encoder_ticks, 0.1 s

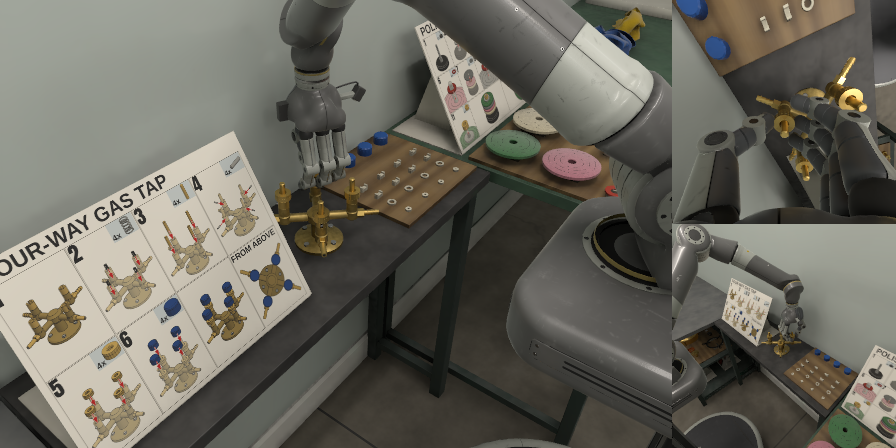R joints -29 50 -50 97 -117 -65 5, 632 -63 115, 0 0 -100, -90 44 0, 24, tips 0 -24 175, 30 17 176, 0 23 178, -30 17 177. Torso joints 755. Base. Camera 8 666 727, 49 -62 -61, -79 -62 0
1716,2614,1477,3153,719,1308,2106,24,0,-24,175,30,17,176,0,23,178,-30,17,177,755,0,0,2048

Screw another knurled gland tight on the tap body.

1700,2628,1450,3156,750,1293,2328,9,0,-17,173,30,16,176,0,16,176,-30,17,177,755,0,0,2048
